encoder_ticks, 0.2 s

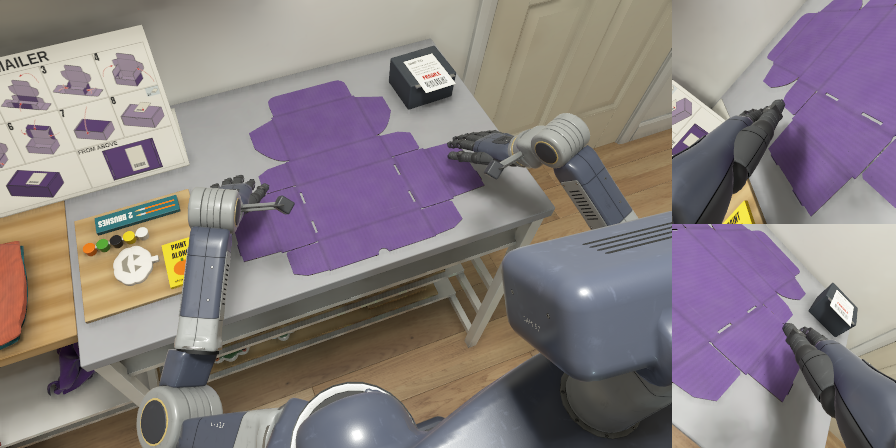R joints 50 48 -54 104 38 -91 13, 521 -236 864, -2 -1 -100, 99 17 -2, 29, tips 56 104 75, 27 143 97, 5 153 102, -18 145 98, -40 123 85. L joints 47 61 -61 88 50 -78 10, 583 238 861, -2 1 -100, -97 26 2, 28, tips 55 -104 75, 26 -140 101, 4 -153 102, -18 -145 98, -40 -123 85. Torso joints 478. Base. Camera -16 254 1715, 53 -17 -83, -34 -94 -2
2614,2594,1433,3230,2486,1013,2194,29,56,104,75,27,143,97,5,153,102,-18,145,98,-40,123,85,2588,2737,1352,3047,2617,1159,2160,28,55,-104,75,26,-140,101,4,-153,102,-18,-145,98,-40,-123,85,478,0,0,2048

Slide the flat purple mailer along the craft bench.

2562,2652,1452,3091,2534,1083,2123,30,55,104,75,27,143,97,5,153,103,-17,144,98,-40,123,86,2583,2714,1336,3020,2598,1196,2147,28,55,-104,75,27,-143,97,4,-153,102,-17,-145,97,-40,-123,86,477,0,0,2048
